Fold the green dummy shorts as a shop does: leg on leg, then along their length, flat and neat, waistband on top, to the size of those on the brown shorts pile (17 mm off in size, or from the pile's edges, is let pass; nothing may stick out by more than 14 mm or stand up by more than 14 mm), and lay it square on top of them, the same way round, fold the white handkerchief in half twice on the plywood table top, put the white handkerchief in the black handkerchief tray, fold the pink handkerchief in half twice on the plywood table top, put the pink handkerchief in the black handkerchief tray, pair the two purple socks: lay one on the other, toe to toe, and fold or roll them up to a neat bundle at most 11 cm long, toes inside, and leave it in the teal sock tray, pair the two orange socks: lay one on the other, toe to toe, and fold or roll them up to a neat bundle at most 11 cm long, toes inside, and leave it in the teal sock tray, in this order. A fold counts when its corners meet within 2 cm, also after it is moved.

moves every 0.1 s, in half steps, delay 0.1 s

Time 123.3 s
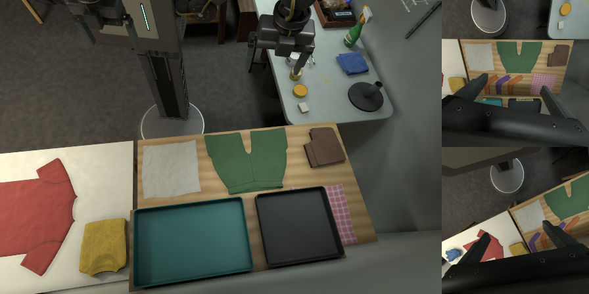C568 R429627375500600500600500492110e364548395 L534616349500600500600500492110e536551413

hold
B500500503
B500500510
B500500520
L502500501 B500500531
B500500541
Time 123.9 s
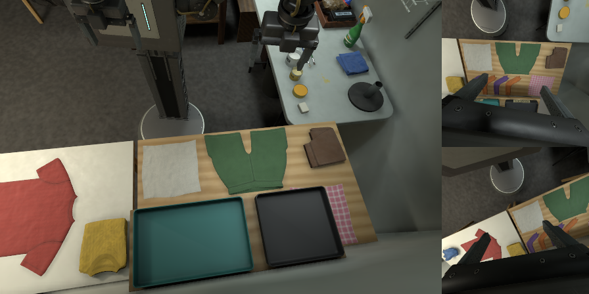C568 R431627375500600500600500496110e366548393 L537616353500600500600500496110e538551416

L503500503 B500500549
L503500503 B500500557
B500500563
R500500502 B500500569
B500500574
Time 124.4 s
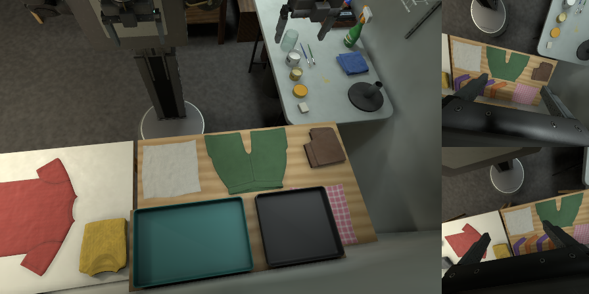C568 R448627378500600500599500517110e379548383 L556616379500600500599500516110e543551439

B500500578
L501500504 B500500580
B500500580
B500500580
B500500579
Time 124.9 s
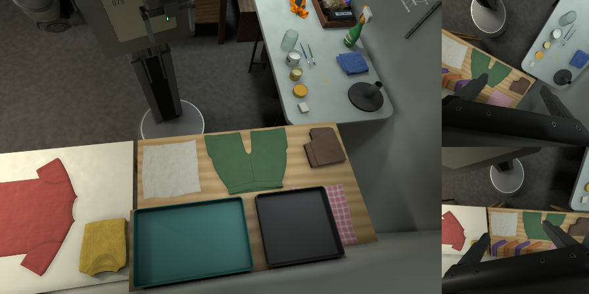C568 R469627389500600500589500545110e401548373 L572616422500600500590500545110e542551474

B500500575
L498498499 B500500570
B500500566
B500500559
B500500551
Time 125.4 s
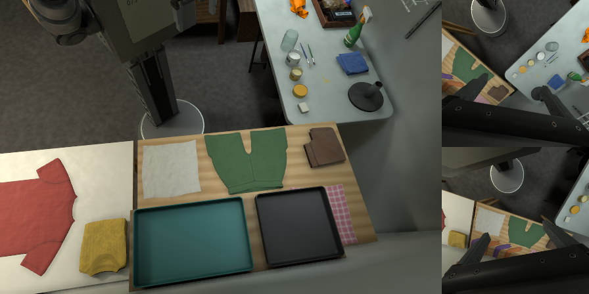C568 R485627403500600500574500567110e424548370 L576616462500600500574500567110e532551505

B500500542
L499500496 B500500534
B500500524
L499500496 B500500513
R499500496 L499500494 B503500504
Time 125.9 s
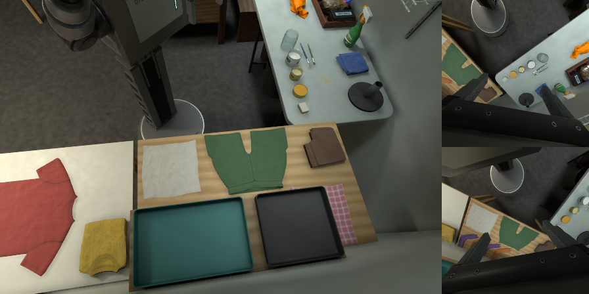C568 R491627412500600500565500576110e437548371 L573616482500600500565500576110e523551521

B513500500
B529500500
R506502492 B543500500
B549500500
B547500501
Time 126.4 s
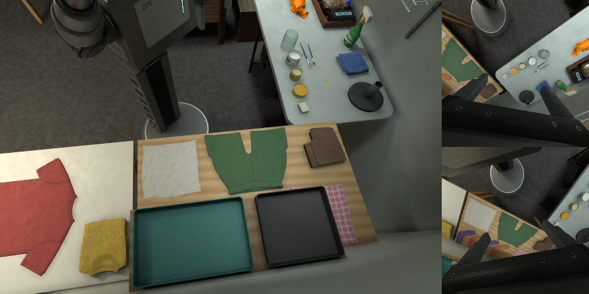C568 R500626404501600500565500576110e446548364 L582615474501600500565500576110e531551515

L504500499 B537500501
L490494509 B521500500
hold
hold
hold
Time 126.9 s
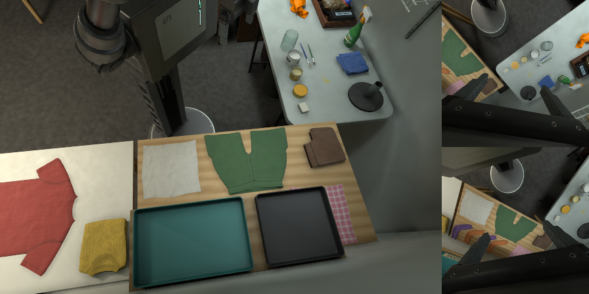C568 R513627393500600500565500576110e458548353 L595616464499600500565500576110e544551504

hold
hold
hold
hold
hold
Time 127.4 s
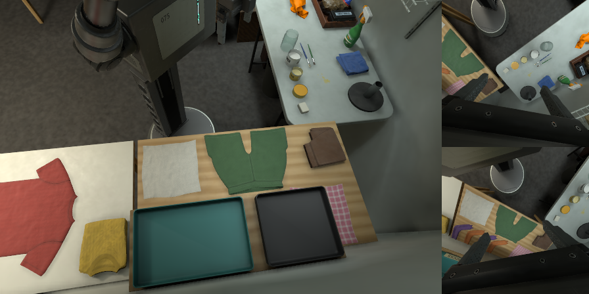C568 R512627394500600500565500576110e458548354 L595616464500600500565500576110e543551504

hold
hold
hold
hold
L504504499500502500500
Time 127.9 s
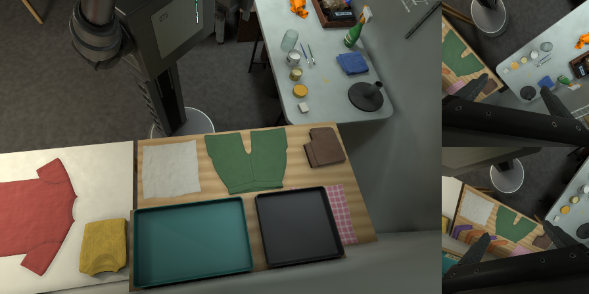C568 R511627395500600500565500576110e458548354 L593616465500600500565500576110e543551504

L501506504498504500500
L500512508496508499500
L505520511494512500500
L509528512494516500500
L513534511492520500500
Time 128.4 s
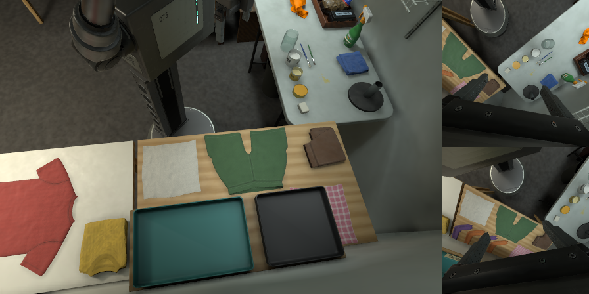C568 R511627395500600500565500576110e458548353 L594619466500600497570502572110e545553508

L510540508489524499500
L510546508487528497500
L507552504484532496500
L508558500480534495500
L508562492478536493500
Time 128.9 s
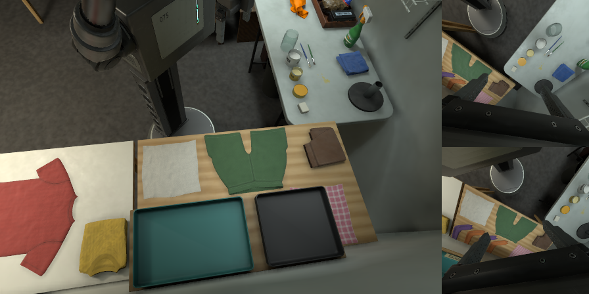C568 R511627394500600500565500576110e458548353 L597630468500599486585507553110e549562519

L506566482475540492500
L501568471473542490500
L496566460470544487500
L490566453467544484500
L487562448464542482500
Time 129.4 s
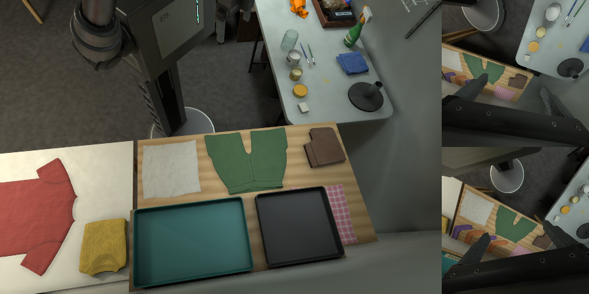C568 R511627394500600500565500576110e458548353 L598647461499593463598508517110e556582534

L484562444463540483500
L483564440461538483500
L479566435461538485500
L475570428464538487500
L466572418467540486500e533634483
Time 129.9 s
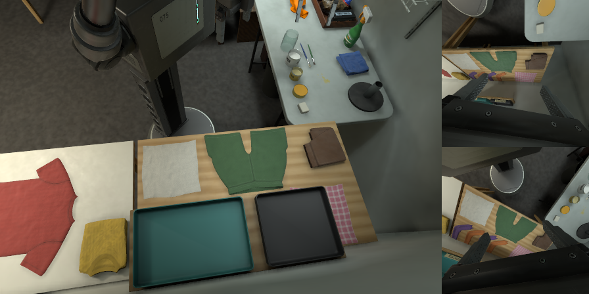C568 R511627395500600500565500576110e458548353 L593663447493577436598494482110e563614544

L457570406471542485500e542632462
L450562393473546484500e551618439
L440552381475550482500e554596422
L427542376478554479500e558578405
L413534372479556474500e558566390
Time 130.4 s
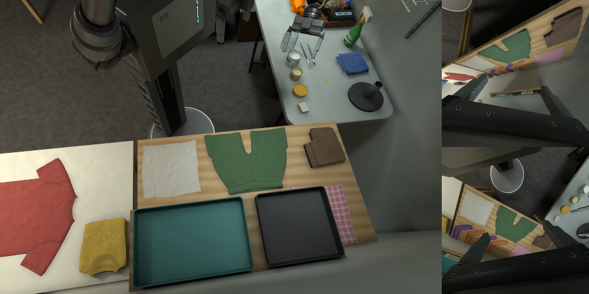C568 R511627395500600500565500576110e458548354 L580679421474562426582473449110e574644533

L405524374480560470500e557548378
L399518379481562466500e555526370
L395512391482562461500e550504365
L393512404483564459500e545484360
L397514421487564456500e536466361
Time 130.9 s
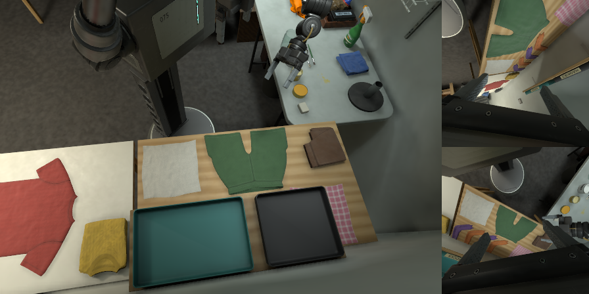C568 R511627394500600500565500576110e458548354 L555685391453560435534444424110e588655501

L403516436488564454500e528450359
L413518450489562451500e517438367
L426522463491560451500e508424372
L442526476495558450500e498422381
L459528484497556449500e491416387
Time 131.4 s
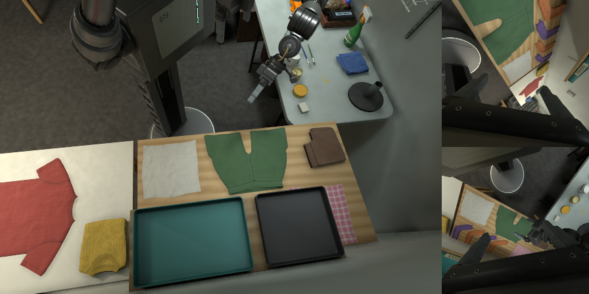C568 R511627394500600500565500576110e458548353 L533690378451575456466437430110e594642467

L475528492497554449500e483412403
L489526499500550452500e476412413
L503524503503546454500e469418421
L514520505503540456500e466420430
L522518505504536460500e464426441
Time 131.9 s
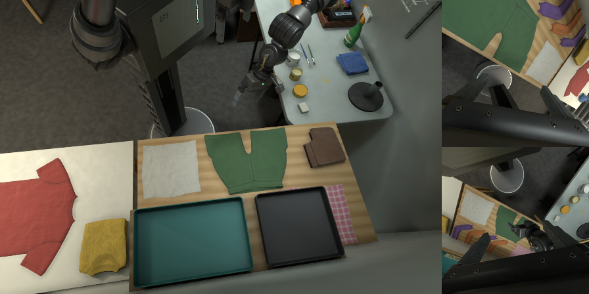C568 R511627394500600500565500576110e458548353 L530697376471592473418462457110e589621443

L526512506503532464500e462432450
L529508507504528466500e467438461
L529504509505524470500e469450467
L529502507506520474500e472458472
L526500504505516480500e476466477
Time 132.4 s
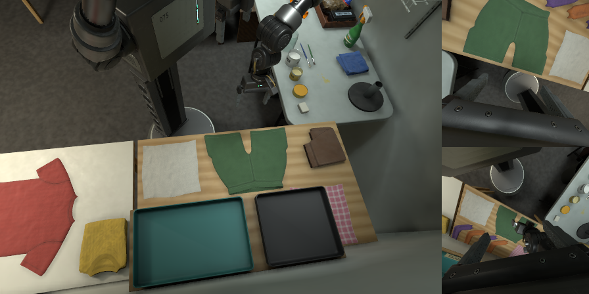C568 R511627394500600500565500576110e458548353 L536699378494598481403490480110e580605431

L519500501502512485500e481474484
L513500503502506491500e487484491
L505500503501502496500
hold
hold
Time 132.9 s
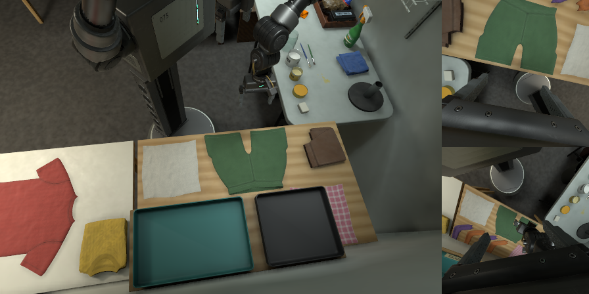C568 R511627394500600500565500576110e458548354 L540699378502598483401500487110e576599427

hold
R494504491500508500500 L500500500
R485508481500518498500
R475514467497528497500 L500502500
R471520458497536497500
R468524455497540497500 L498504499
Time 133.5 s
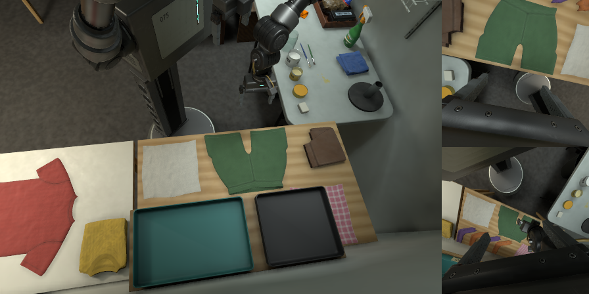C568 R509628391501600499573500569110e457549349 L540699379502598483401500486110e576599427

R468524457497540497500 L500504498
R470524456497540497500 L500504500
R473526458498540499500 L500504502
R473526459498542499500 L500504502
R473528459495542497500 L500504500
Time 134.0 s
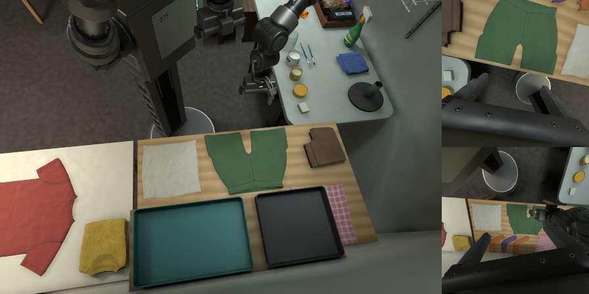C568 R501635380503600496592499540110e453552338 L540700378502598483401500486110e576600427

R477528458495540497500 L500504498
R479530460497540497500e489508474 L500506500
R482530461497540497500 L500506500
R484530463497540497500 L500506500
R486532462497540497500 L500506500
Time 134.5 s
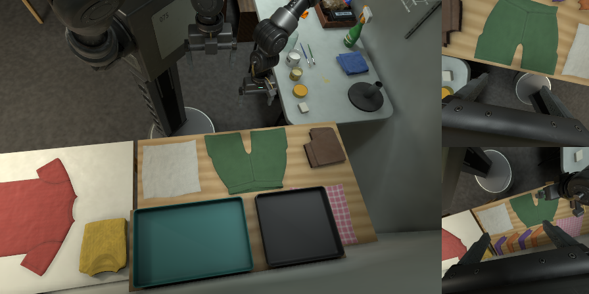C568 R495642370504600492600497505110e450554331 L540702378502598483401500486110e576601427

R489532464497540497500 L500508500
R491532463495540497500 L500508500
R495532464495540497500 L500506502
R498534468497540497500 L500506502
R502536467497540497500e511516485 L500506500
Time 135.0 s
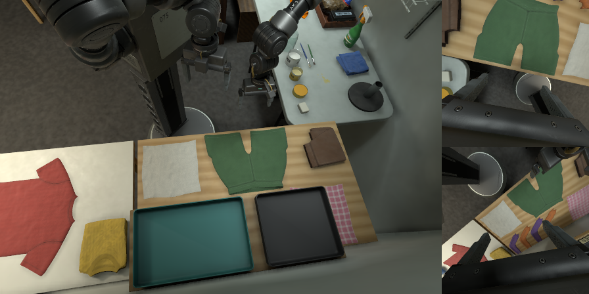C568 R493650361503599488595494470110e451558325 L540703378502598483401500487110e576602426

R504536468497540495500e511516487 L498506499
R506538467496540491500e513518486 L496506499
R506540467497540488500e516522483 L492508500
R506542467498540490500 L489508499
R507544469498540490500 L487510497
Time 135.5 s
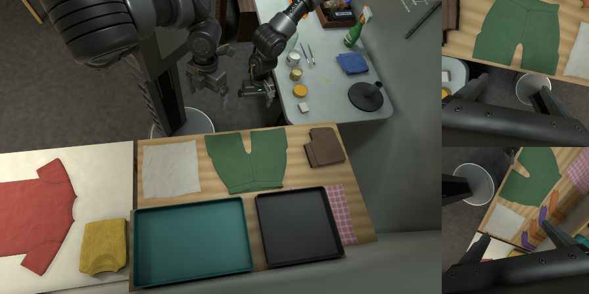C568 R494660352504599484578487439110e454563321 L539705378502598483401500486110e576604425

R509546469496538491500 L485510498
R509548469495538489500 L483510496
R509548471496540491500 L483508496
R509548471496540491500 L480510495
R511550470498540490500 L478510495
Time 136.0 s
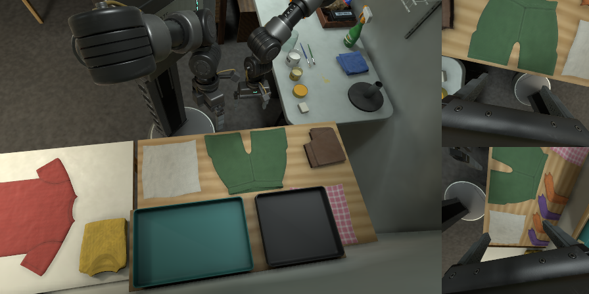C568 R495672344505598479551480417110e461571317 L536707377502598483401500486110e574606421

R511550470497538488500e527534491 L476512496
R511548472495538489500 L474512496
R510548475495540489500 L474512494
R510548475498540490500 L474512494
R512546474498540490500 L476512494
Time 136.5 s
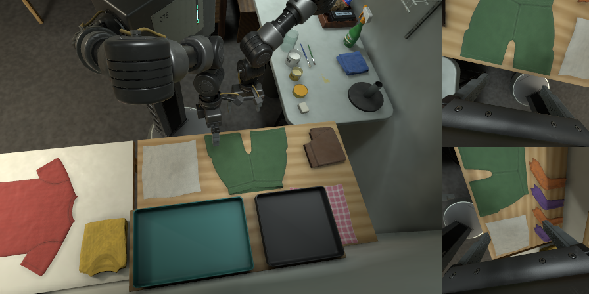C568 R498684337506596474518474405110e468580314 L530710376502598483401500487110e571608416

R512546474496538491500 L476512494
R512546474496538491500 L474514494
R511544477498540490494 L474514496500500500494
R511540479499540488500 L476514496
R512540481501538487488e507530488 L476516494500502500493
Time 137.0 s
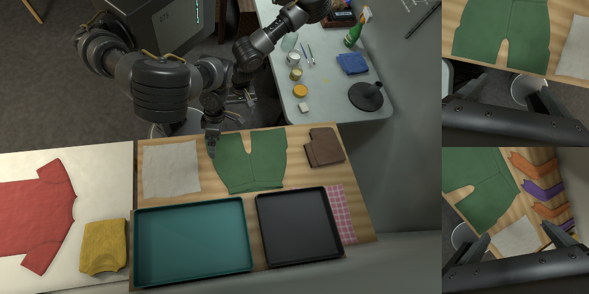C568 R501696331504595470482471406110e474591312 L523714375502598483401500486104e567611410

R513538480503538489500 L473518492
R515538480503538489494 L473518492500500500494
R517538479503540489500 L473518490
R518540481503540489494 L471520491500500500494
R518538481503540489500 L469520491
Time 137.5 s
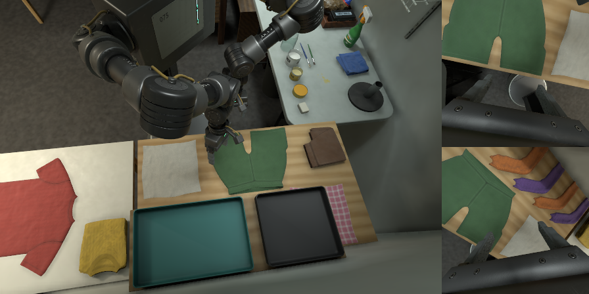C568 R505706325503596471449476418092e476600309 L517718373502598483401500487091e562616405

R518538481503538487494 L469522491500500500495e473516474
R520536482503538487500 L468522490e471514474
R521538484503538489494 L466524490500500500494
R523536484501538489500 L466524488
R523534484501538489495 L466524488500500500494
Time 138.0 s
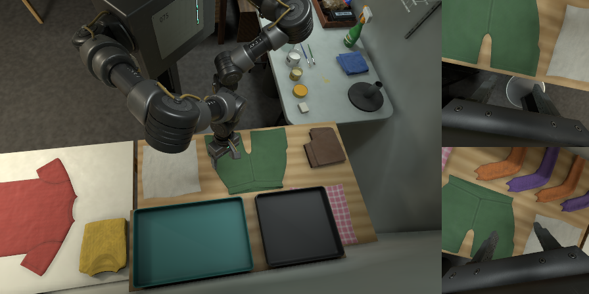C568 R509716321503596472422485440074e476610306 L509724371502599483401500487075e555620398

R523534486503540489500 L464524489
R523534486503540487494 L464526489498500500494e474540480
R521536486503538487500 L464526487e482552486
R522534488503538489497 L464528489500500500497e482558488
R520526491502532491500 L471522491e483544490
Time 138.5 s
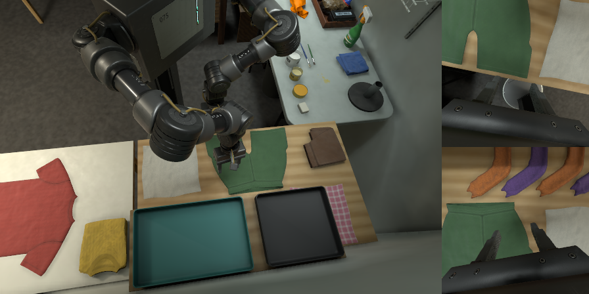C568 R515725317503596473405495470063e478619304 L500730368502598483401500487063e548629393

R517518494502522493500e501528498 L480516493
R510510498501512496500e500516498 L486508495
Re497510497
hold
hold
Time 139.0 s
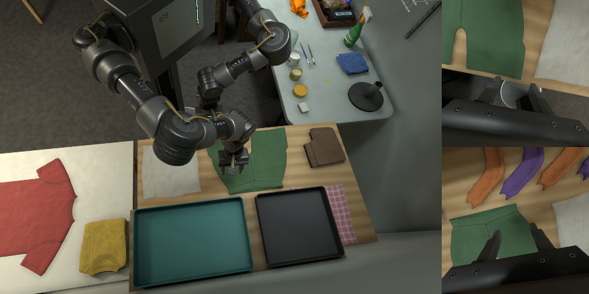C568 R518729315503597474401500487060e478625304 L495734366502599483401500487060e544636391

hold
R502510491500500500496 L500508500500500500496e505516503
R507520480502500501489 L500516498502500500489e503528503
R511534470504500501500 L500526494502500501500
R516542465506500500492e484546487 L502532491504500501490e499538504
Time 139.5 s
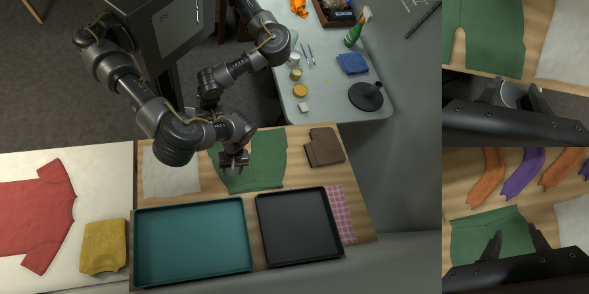C568 R519731313503597475401500487049e477626304 L495736366502599483401500487051e545638392

R513552464508500500500 L500542494e497544505
R512556466508500500493 L499544494504500501492e493544504
R512554474506500500500 L499544494e496546507
R509556479506500500500 L501546496504500501500e497556511
R506558484 L501550498e495556512
